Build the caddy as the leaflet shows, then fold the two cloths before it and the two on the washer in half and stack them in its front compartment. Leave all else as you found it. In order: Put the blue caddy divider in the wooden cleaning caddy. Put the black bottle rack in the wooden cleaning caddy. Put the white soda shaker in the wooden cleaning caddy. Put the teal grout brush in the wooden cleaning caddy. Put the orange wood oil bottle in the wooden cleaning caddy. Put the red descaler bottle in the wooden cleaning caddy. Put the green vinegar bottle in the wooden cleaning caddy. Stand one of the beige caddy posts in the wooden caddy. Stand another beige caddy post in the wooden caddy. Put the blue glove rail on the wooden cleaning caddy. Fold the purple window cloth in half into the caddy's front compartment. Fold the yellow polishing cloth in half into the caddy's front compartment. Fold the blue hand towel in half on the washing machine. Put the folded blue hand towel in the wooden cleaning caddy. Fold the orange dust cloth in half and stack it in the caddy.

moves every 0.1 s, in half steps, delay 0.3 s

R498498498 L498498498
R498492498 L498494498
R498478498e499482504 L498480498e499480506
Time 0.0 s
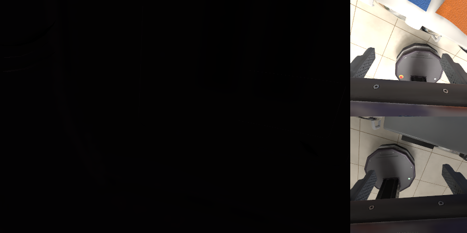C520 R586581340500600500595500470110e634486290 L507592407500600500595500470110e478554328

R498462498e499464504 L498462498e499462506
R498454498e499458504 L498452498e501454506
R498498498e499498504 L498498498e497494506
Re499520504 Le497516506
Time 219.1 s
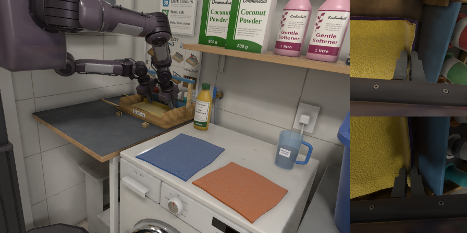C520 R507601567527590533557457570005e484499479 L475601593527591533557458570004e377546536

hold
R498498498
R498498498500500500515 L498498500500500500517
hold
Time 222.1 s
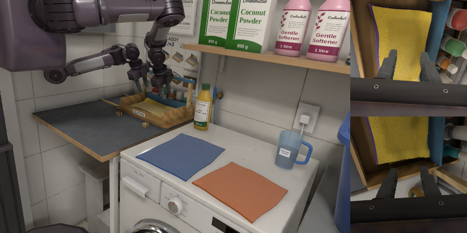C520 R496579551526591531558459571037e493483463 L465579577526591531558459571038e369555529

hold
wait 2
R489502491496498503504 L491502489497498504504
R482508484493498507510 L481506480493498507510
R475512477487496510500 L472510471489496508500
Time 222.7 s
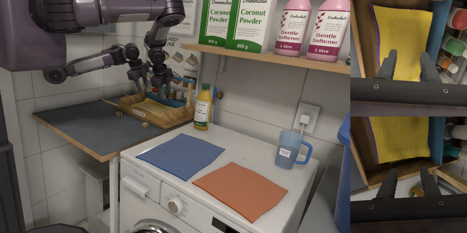C520 R496579550526591531558459571037e494483463 L465579576526591531558459571038e368555529

R468516470483494512518 L465514464485494510517
R461518467481494513500 L462518459482494514500
R461520465481494513505 L460520457480494515505
R468518468483494512500 L463518461483494512500
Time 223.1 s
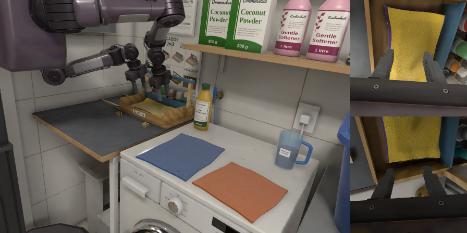C520 R492581547520595525558468575054e493483463 L460581571520595526558467575054e368556527

R472512473485496512500e494502513 L468512468487496512500
R479508481489498508500 L477508477489498509500
R486506486493498505500 L484506484493498505500
L491504491
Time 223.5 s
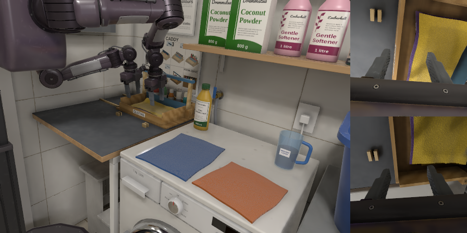C520 R485586539509599513557484581060e493485465 L452586563509599513557484581060e368558521

R496498497500500500503 L496500497498500500503
R496498499 L498498498500500500500
hold
hold
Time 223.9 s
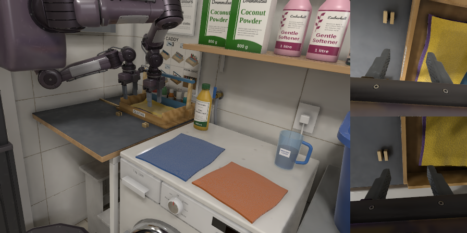C520 R483587537505599508557490582060e492485466 L450587560506599509557489582060e368559518

R498498500500500500503
hold
hold
hold
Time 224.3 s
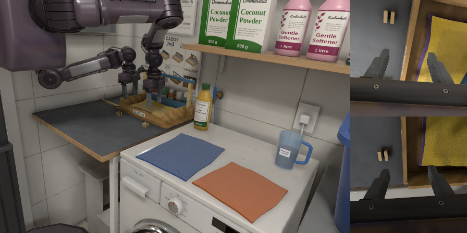C520 R483587537506599509557490582063e492485466 L450587560506599509557489582063e368559518

hold
hold
Le500496514
hold
Le502496514
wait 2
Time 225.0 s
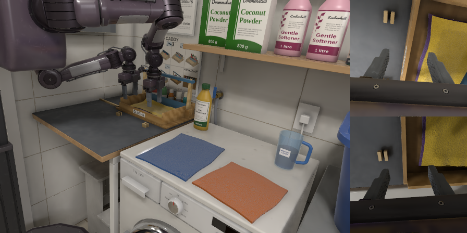C520 R483587537505599509557490582063e492485466 L450587560506599509557489582063e367559519

hold
hold
B494494500
B484483500
B474472499
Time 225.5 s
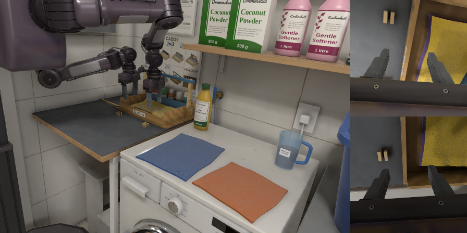C520 R483587537505599509557490582063e492485466 L450587560506599509557489582063e367559521

B467465499
B463461498
B463460499
B467464499
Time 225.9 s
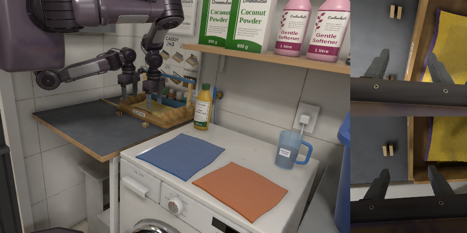C520 R483587530506600508557490582063e494485456 L451587552506599508557490582063e368559512

B474472500
B484482500
B494493500
B500495499
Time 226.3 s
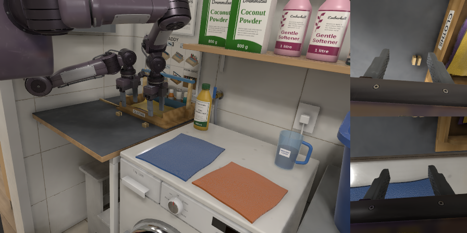C520 R488586503506599509557489581063e497485433 L455586526506599509557489581063e372559488

B500487500
B499474500
L504494485 B498464500
B497456499
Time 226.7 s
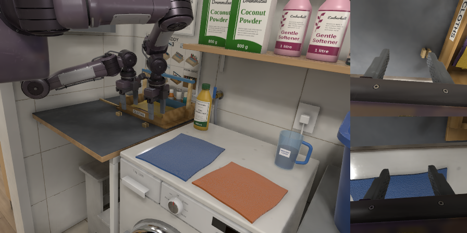C520 R489587498506599508557490581063e498485427 L456587520506599509557489581063e373558482

B496450499
B496446500
B497445501
B497446501
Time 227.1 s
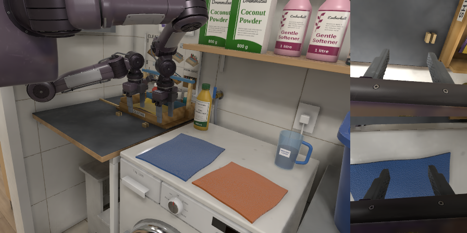C520 R500587487506599508557490581063e510485416 L467587510506599509557489581063e384559472

B497448500
B497452500
B497458500
B498467500
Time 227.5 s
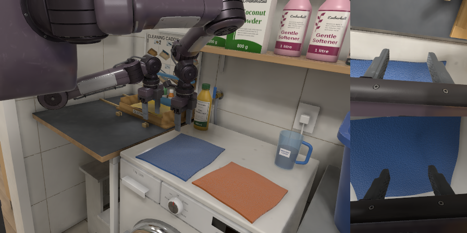C520 R520587469505599509557490582063e532485396 L488587492506599509557489582063e406559451

B499476499
B499486500
hold
hold
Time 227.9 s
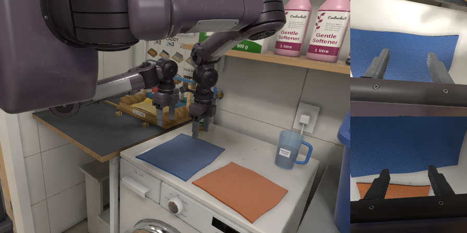C520 R534587456505599509557490581063e543485385 L501587479505599509557489581063e418559441

hold
hold
hold
hold
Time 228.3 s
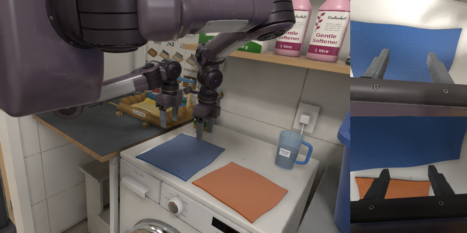C520 R535587456506599508557490582063e544485385 L502587478506599509557489582063e418559440

hold
hold
hold
R496506499 L496508499
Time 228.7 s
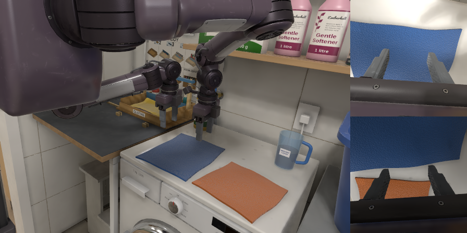C520 R535587455506599509557490581063e544485384 L502587478506599509557489581063e419559440

R498518498498500500500 L498518498498500500500
R497530496496500503500 L498530498496500503500
R497538496496500503500 L498538498496500503500
R497548496496500503500 L496548497494500503500
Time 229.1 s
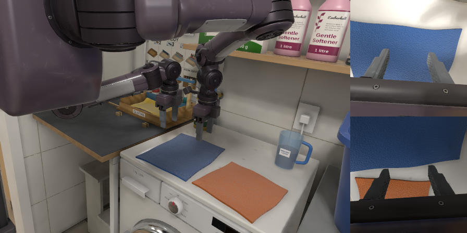C520 R535588455506600508557490582063e544486385 L502588478506599509557490581063e418559439

R496552497494500503500 L496554497494500503500
R495552495494500503500 L496552497494500503500
R496546497496500503500 L496532499
R498526498 L498512498
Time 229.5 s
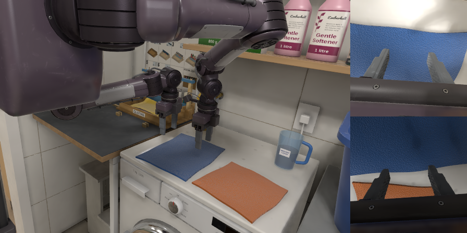C520 R535598455503600505557494582063e542492388 L502598478503600505557494582063e419559437

R498506498 L498500498500500500500
R498498498500500500500
hold
hold
